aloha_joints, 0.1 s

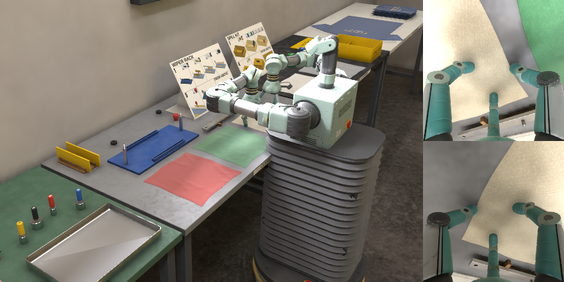R joints 92 59 -87 124 -124 114 118, 400 -272 835, 0 1 -100, 0 100 1, 69, tips 0 -39 147, 39 22 146, -38 22 146. L joints 90 5 -85 103 -128 116 149, 402 -64 835, 0 -1 -100, 0 100 -1, 69, tips 0 39 147, 39 -22 147, -38 -21 147. Torso joints 217. Base. Camera -587 1720 1822, 50 -73 -48, -83 -56 0
[1.575, 0.084, -1.478, 1.790, -2.227, 2.026, 2.597, 0.49, 0.000, 0.039, 0.147, 0.039, -0.022, 0.147, -0.038, -0.021, 0.147, 1.612, 1.022, -1.516, 2.166, -2.158, 1.990, 2.063, 0.49, 0.000, -0.039, 0.147, 0.039, 0.022, 0.146, -0.038, 0.022, 0.146, 0.217, 0.000, 0.000, 0.000]

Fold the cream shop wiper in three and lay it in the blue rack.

[1.574, 0.076, -1.486, 1.778, -2.228, 2.027, 2.594, 0.38, 0.000, 0.028, 0.147, 0.036, -0.020, 0.147, -0.036, -0.021, 0.147, 1.608, 1.014, -1.522, 2.164, -2.167, 1.991, 2.069, 0.40, 0.000, -0.028, 0.147, 0.038, 0.022, 0.147, -0.036, 0.021, 0.147, 0.217, 0.000, 0.000, 0.000]
